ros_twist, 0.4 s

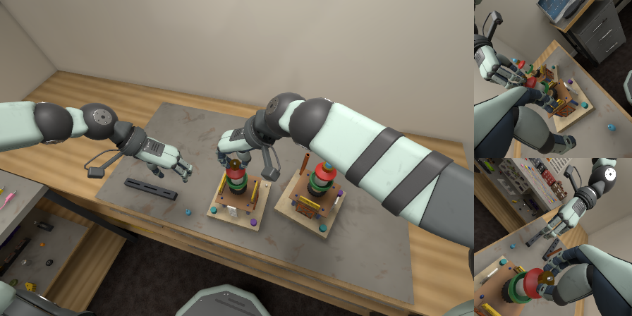R 466 36 239, 0 2 -100, 1 100 2, 19, tips 13 23 104, 21 54 105, 5 56 105, -8 36 47. L 410 182 205, 0 0 -100, -21 98 0, 51, tips 13 -8 105, 20 -71 106, 5 -71 105, -8 -34 56. Base. Camera 219 -87 675, 50 23 -83, 32 -94 -7

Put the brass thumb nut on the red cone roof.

right_twist: {linear: {x: 0.001, y: 0.000, z: 0.000}, angular: {x: 0.00, y: 0.00, z: -0.57}}
right_gripper: {position: 0.004}
right_thumb: {thumb_x: 0.000, thumb_y: 0.000, thumb_z: 0.000}
right_index: {index_x: 0.000, index_y: 0.000, index_z: 0.000}
right_middle: {middle_x: 0.000, middle_y: 0.000, middle_z: 0.000}
right_ring: {ring_x: 0.000, ring_y: 0.000, ring_z: 0.000}
left_twist: {linear: {x: 0.000, y: 0.000, z: 0.000}, angular: {x: 0.00, y: 0.00, z: 0.00}}
left_gripper: {position: 0.050}
left_thumb: {thumb_x: 0.000, thumb_y: 0.000, thumb_z: 0.000}
left_index: {index_x: 0.000, index_y: 0.000, index_z: 0.000}
left_middle: {middle_x: 0.000, middle_y: 0.000, middle_z: 0.000}
left_ring: {ring_x: 0.000, ring_y: 0.000, ring_z: 0.000}
cmd_vel: {linear: {x: 0.000, y: 0.000}, angular: {z: 0.000}}
